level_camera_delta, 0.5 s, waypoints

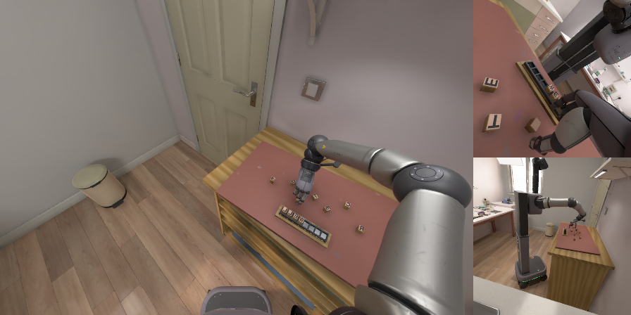R 245 566 316, 0 100 0, -45 0 -89, 39, tips 13 4 104, 13 75 105, 5 36 62, -8 34 55. Base. Head 0 48. Camera 1488, 0 74 67, 100 0 0

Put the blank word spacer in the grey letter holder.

R502524500500503500478t500515500i500484500m500500500r500500499 B500500500
